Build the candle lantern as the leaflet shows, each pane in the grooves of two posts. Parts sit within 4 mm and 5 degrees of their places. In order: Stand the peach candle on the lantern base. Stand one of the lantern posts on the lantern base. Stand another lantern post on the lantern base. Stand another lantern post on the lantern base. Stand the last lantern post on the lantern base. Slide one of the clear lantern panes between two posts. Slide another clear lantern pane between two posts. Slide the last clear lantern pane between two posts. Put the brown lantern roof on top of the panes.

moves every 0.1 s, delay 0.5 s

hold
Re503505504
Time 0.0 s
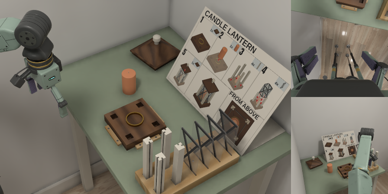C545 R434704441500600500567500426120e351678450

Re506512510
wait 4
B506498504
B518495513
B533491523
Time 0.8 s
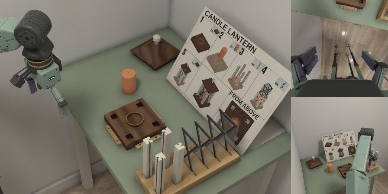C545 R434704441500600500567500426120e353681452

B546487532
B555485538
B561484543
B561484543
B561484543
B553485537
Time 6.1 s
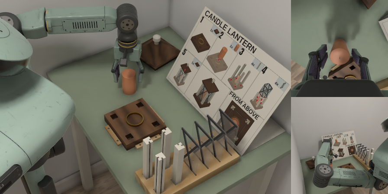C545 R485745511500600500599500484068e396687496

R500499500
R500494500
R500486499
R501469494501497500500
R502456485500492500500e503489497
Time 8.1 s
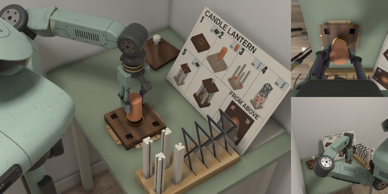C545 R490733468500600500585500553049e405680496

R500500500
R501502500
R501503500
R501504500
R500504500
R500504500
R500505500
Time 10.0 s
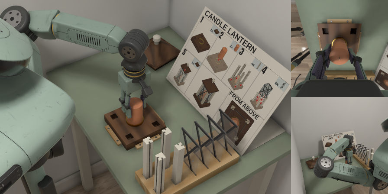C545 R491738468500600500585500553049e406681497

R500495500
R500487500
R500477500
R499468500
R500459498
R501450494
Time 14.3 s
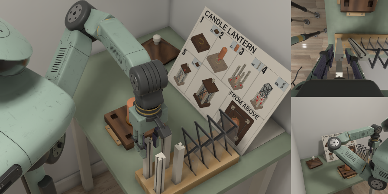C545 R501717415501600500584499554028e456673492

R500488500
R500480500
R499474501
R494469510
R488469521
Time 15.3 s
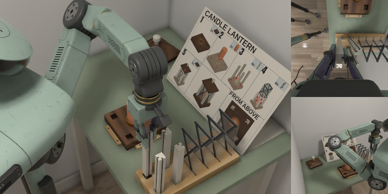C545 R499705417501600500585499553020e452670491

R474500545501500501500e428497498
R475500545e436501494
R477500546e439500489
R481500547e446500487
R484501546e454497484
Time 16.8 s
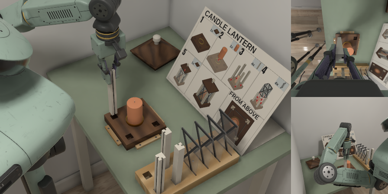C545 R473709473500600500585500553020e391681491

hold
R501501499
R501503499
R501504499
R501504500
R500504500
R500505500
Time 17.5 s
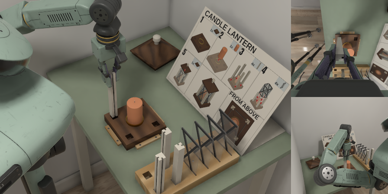C545 R473710473500600500585500553020e391681491

R500505500
R500505500
R500506499
R500506499
R500506500
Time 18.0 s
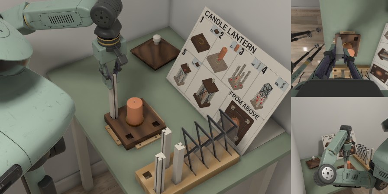C545 R474713473500600500585500553020e391682492

R499506500
R499506500
R500506500
hold
hold
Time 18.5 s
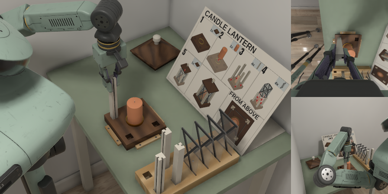C545 R474716472500600501585500553020e390683492

R500500500
hold
hold
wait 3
R499500499500501500518
hold
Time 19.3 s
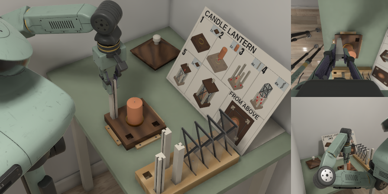C545 R474717473500600500585499553020e390685492

R500500500500500500500
hold
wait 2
R500497500
R500491500
R500481500
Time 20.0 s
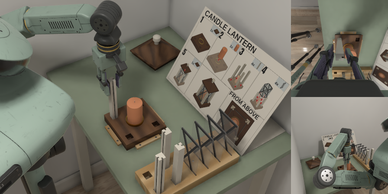C545 R473717472501600500585499553037e390685492

R500472500
R503467495
R511465486
R520473474
R529485463
R534497458e540476499
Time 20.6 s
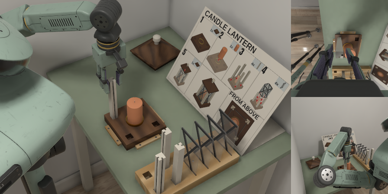C545 R473712472501600500585499553038e391682492

R535501456e550484504
R535501456e559495509
R536501455e567502510
R536501455e568503505
R535500455e571505500
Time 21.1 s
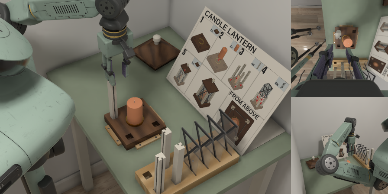C545 R483699461500600501585499553038e405668490

R534502456e567505494
R533506459e561506489
R526513468e548510491
R516522480e529514498
R507528493
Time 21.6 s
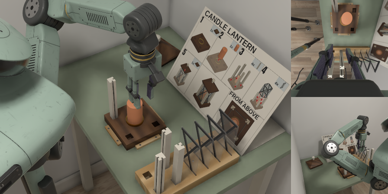C545 R501700438500600501585500553038e438667492

R502529499
R500525500
R500520500
R500515500
R500510501
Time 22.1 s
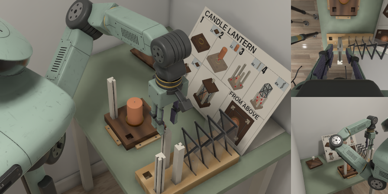C545 R513706422500600501585500553038e459671489

R500505501
hold
hold
R500500500500500500462
hold
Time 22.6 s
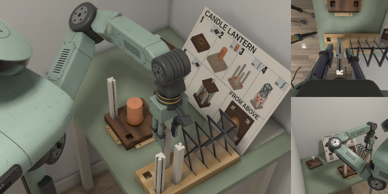C545 R514716422500600500585499553038e459675491

hold
hold
hold
hold
hold
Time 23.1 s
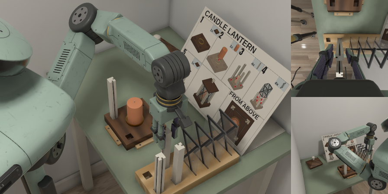C545 R514717422501600500585499553035e459676492

R500495500
R499489499
R499480499
R500474501
R499469510
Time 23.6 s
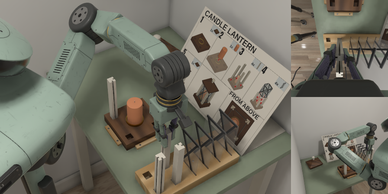C545 R514717422500600500585499553020e459676492

R498469521
R496478535
R494490545
R493499550
R493501550e471512514
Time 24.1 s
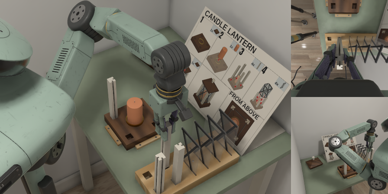C545 R513707423501600500585499553019e458672490

R494500549e466503509
R494501547e469502506
R495508543e469501504
R496515534e474502503
R497518521e483504503
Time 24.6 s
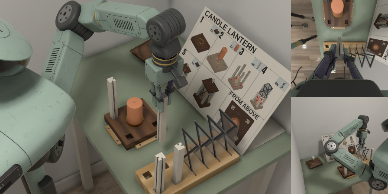C545 R510701445501600500585500553019e445677497

R499517508e492507503
R500514502
R500508500
R500503500
hold
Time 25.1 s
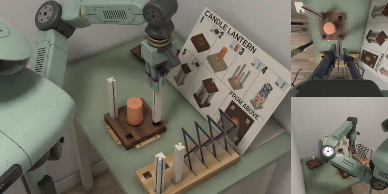C545 R508706464500600500585500553019e432679499

hold
hold
hold
R500501500
R500502500
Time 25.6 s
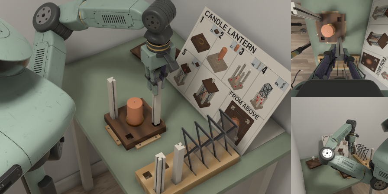C545 R508710465500600500585499553019e431680500

R500503499
R500504499
R500504500
R500505500
R500505500
R500506500
R500506500
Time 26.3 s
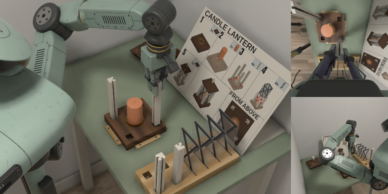C545 R508711464500600500585499553019e431681500

R500506500
R500505500
R500506500
R500506500
R500506500
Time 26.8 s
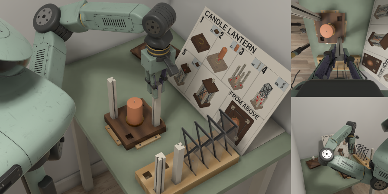C545 R508714464500600500585499553019e430682501

R500504500
hold
hold
R500501500500500500519
hold
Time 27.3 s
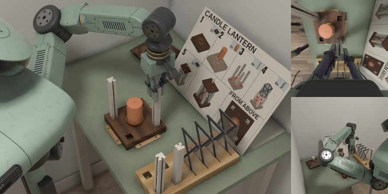C545 R508717464500600500585499553019e430684501

hold
hold
hold
hold
R501497500
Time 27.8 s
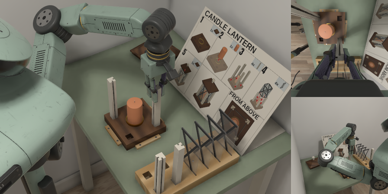C545 R508718464500600500585499553026e430684501

R501491500
R500482500
R499473500
R500466496
R500465484
R500471470
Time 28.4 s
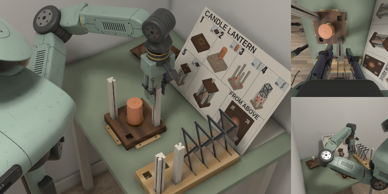C545 R508717464501600500585499553039e430684501

R501484456
R501495448
R501500445
R500501444e532492490
R500501443e542499491
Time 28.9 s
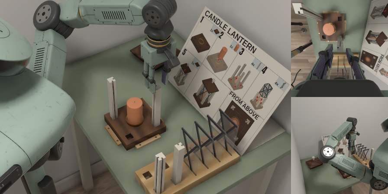C545 R508702460501600500585499553039e434674497

R500501444e545502489
R500501444e544498483
R500502446e545500480
R501505448e548505479
R501512457e541508482
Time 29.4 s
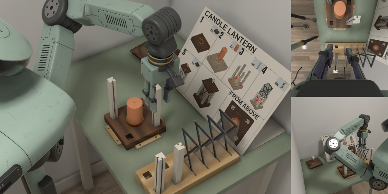C545 R508700434501600501585499553039e448668491

R500521475
R500528490
R500528499
R500525500
R500520500
